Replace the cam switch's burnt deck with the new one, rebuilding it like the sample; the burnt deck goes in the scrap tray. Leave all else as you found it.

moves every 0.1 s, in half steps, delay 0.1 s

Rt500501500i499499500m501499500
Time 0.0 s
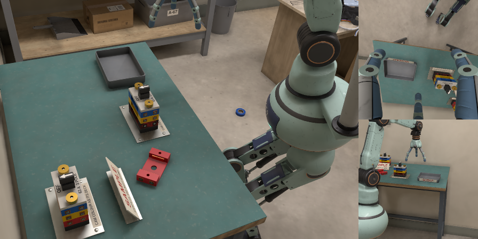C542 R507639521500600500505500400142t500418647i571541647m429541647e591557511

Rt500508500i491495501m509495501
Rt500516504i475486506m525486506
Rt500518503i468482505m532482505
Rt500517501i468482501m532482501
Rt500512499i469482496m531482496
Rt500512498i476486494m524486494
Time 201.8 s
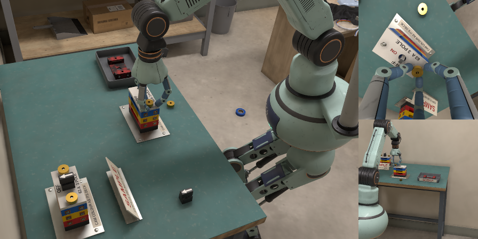C542 R492670453502600498569497428029t500478646i519512646m481514647e563575489

R501502498496382503500t500499500
R501502498497390501500m500499500
R498502499497430501500
hold
hold
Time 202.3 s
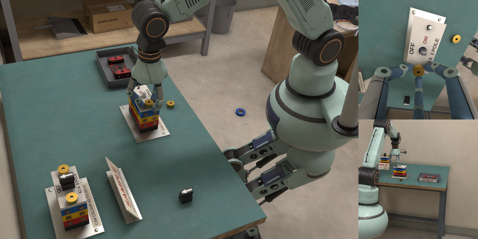C542 R492670452502600498599498516028t500478646i519512646m481512646e563575489

R500502500
R500502500500500500500t500502501i498497500m504497500
Ri498497501
Rt500503501i500499501m504497500
Rt500504500i502500500m504497500
Rt500505500m504497500
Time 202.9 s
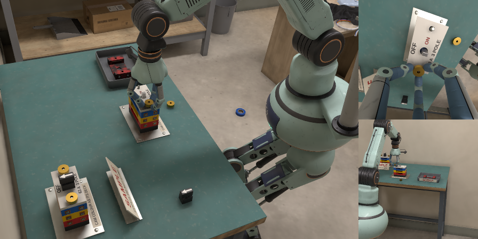C542 R492670453502600498598498518023t500480647i517511647m485510647e563575489

Rt500499500m502498500
Rt500503498i495496498m504497497
Rt500506497i490494496m508495495
R500504500501510498500t500509497i488493495m511494494
R500502500501550498500
R502502501503594499500t500508497m510493494
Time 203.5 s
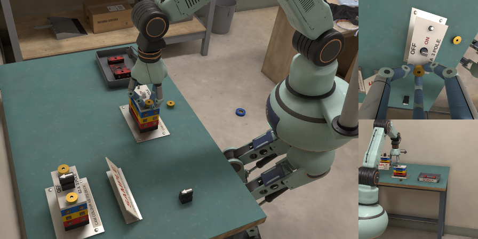C542 R492670452502600498599498510020t500482646i518510646m488509646e563575489

R502502501504614497500
R502502501504620497500
R502504501504622497500
R504504502502620496500i489496496m508492495
R504504502502620496500
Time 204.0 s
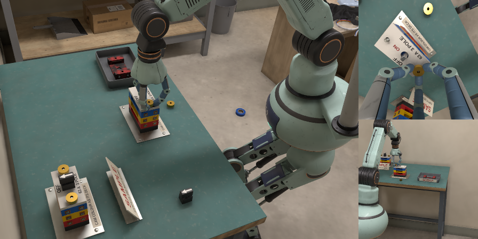C542 R492670452501600499559498419019t500482646i517509646m488508646e563575489

R504504500502620496500
R504504500502620496500
R505504498502620496500i492495496
R504504497502622496500
R504504497502622496500
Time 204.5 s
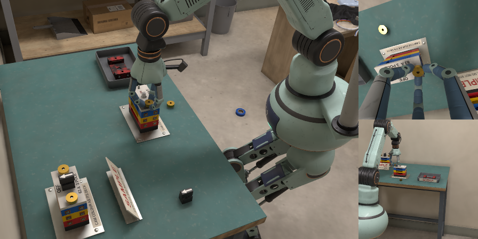C542 R492670453501600498446499416019t500481646i515510646m487508646e563575489

R504504497502622496500
R504504495502622496500
R504504495502622496500
R504504495504622497500t500509496i494495496m509491495
R504504495504620497500
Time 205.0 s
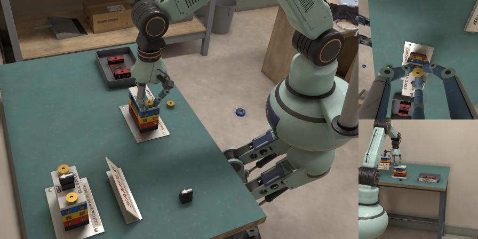C542 R492670453502600498400502500019t500482646i515509646m487509646e563575489

R503504495502620496500m508489494
R503504495501622498500
R503504495501622498500
R503504495501620498500
R500504496501620498500i493496497m508488495
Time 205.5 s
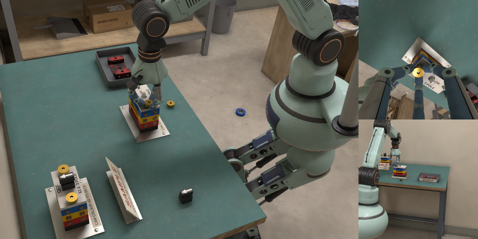C542 R492670453502600498455502589019t500483646i516510645m487510646e563575489

R500502496504620497500
R500504496504622497500
R500504496503622499500
R500504496503612499500
R499504497501572498500
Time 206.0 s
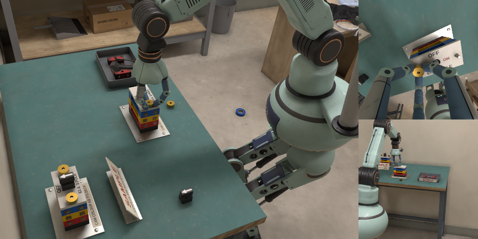C542 R492670453502600499558500582019t500483646i516509646m487509646e563575489

hold
hold
Ri493497497m507487494
Rt500505498i494498498m507492496
Rt500502499i498499499m502497498
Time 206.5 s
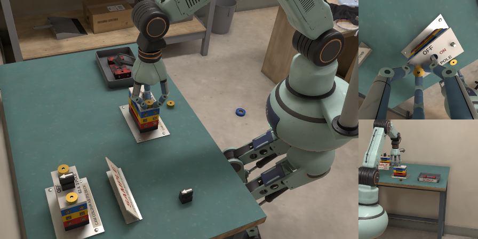C542 R492670453502600498573500568019t500483646i516510646m487509646e563575489

Rt500499500i501500500m499501500
Rt500497500i503501500m497501500
Rt500496500i504502500m497501500
Rm497501500
hold
Rt500497501i503501501
R500504500500494500500i503501501m498501500
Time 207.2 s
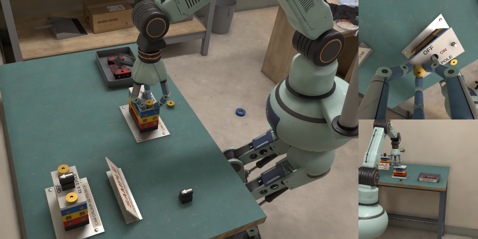C542 R492670453502600498574500568026t500479645i518512645m484512646e563575489

R500504500497452501500t500497501i504501501
R498504499497408501500
R496504500497386501500
R496504500497380501500t500501500i507498502m501499500
R497504501496382500500i505498502m498500501
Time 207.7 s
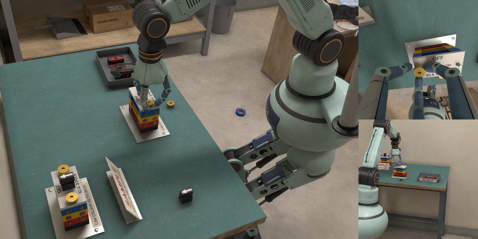C542 R492670452502600499516501599029t500477646i519513645m482512646e563575489

R500504500496380500500i504498502m498501501
R500504500496380500500m498502501
R500504500497382501500
R500504500496382503500m498503500
R501506498496380500500
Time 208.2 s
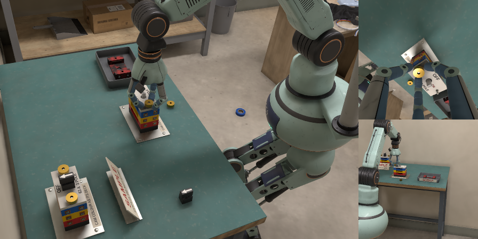C542 R492670453502600499419502559029t500478646i521511646m481511646e563575489

R498504499496380500500
R498504499497382501500m499503501
R496506498497380501500i499500500m500506502
R498506499496382500500i497500499m500505501
R500504500496380500500
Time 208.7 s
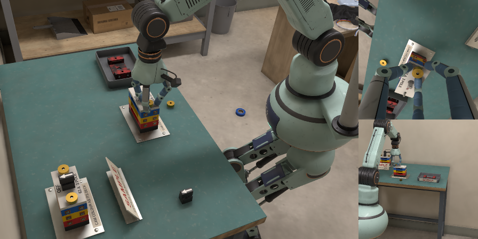C542 R492670453502600498417501444030t500478646i521511647m481511646e563575489

R500504500497380501500i498500499m499505502
R498504499497382501500
R498504499497382501500i499500500
R500504500496380500500
R501504498496382500500m498504502
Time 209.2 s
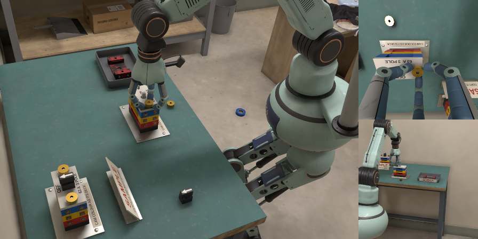C542 R492670453502600499502499400028t500478646i520511646m481512646e563575489

R501504498497382501500t500499500m498504502
R501506498497390501500
R500504500497430501500m499500500
Rm500497499
R498504499500496500500t500498501m501497499
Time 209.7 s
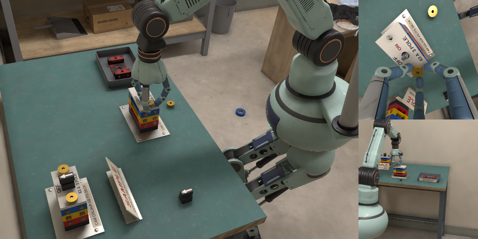C542 R492670453502600498577497436030t500479645i519511646m480515648e563575489

hold
R501504498t500501502i497498501m504496500
Rm504496500
Rt500503501i496498500m505496500
Rt500498500i495497499m505496499
